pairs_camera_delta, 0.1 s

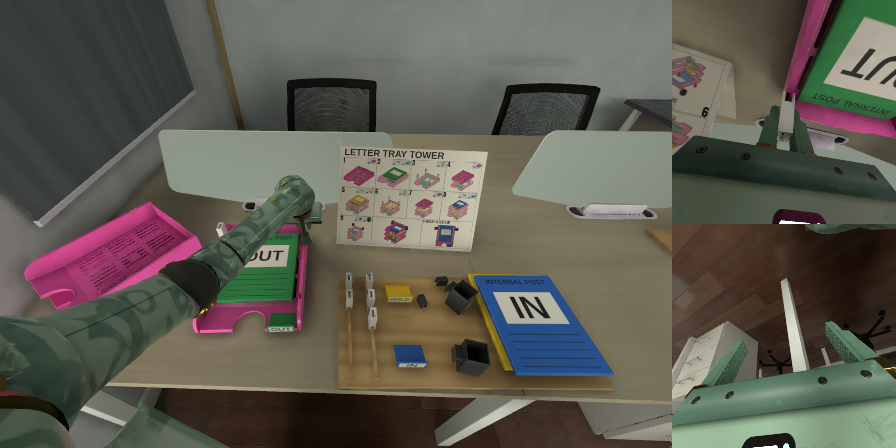R 345 550 408, 14 39 91, -94 -22 24, 110. L -94 4 811, 0 33 94, -100 2 -1, 15. Base. Head 20 44. Camera 1404, 0 -72 -69

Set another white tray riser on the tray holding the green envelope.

R: position x=+0 y=+0 z=+0 | L: position x=+0 y=+3 z=+5 grip=-15 | head pan=-0.1 tilt=+0.1
